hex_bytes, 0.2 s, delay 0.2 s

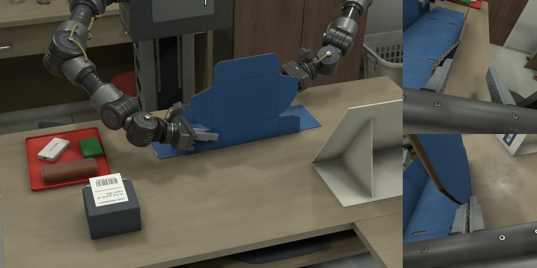R 27 997 1504, 90 31 31, 34 -3 -94, 2. L 203 996 1759, -90 31 -32, -34 0 94, 57. Base. Camera 1045, 0 55 83, 100 0 0

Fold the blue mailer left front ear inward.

800800800800800800FFF84B7AC8EC8008008007A3800800800
